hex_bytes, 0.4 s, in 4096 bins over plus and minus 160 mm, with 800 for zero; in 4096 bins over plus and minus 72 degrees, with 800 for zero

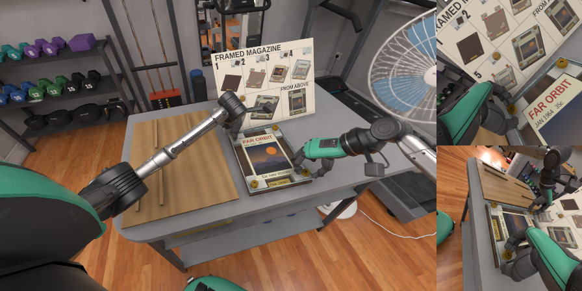R 247 459 312, 0 100 0, -88 1 48, 30, tips 15 25 124, 24 69 125, 6 69 125, -10 40 66, -22 39 59. L 37 457 492, 1 100 0, 4 0 -100, 30, tips 15 -25 125, 23 -69 126, 7 -69 126, -10 -41 66, -21 -39 60. Base. Head 25 40. Camera 1301, -4 72 69, 100 5 0

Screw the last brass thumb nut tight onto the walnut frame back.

7F380E7F97FB7FA418B148008008008008008008008008008008008008008008008187F48017FF7FF41BB19800800800800800800800800800800800800800800800800800800800800
